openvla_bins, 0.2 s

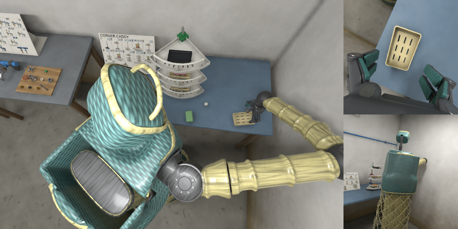R 525 -6 1236, 6 35 93, -8 -93 35, 105. Base. Camera 1297, -6 -35 -94

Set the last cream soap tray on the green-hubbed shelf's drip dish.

127 134 140 128 128 128 238 128 128 128
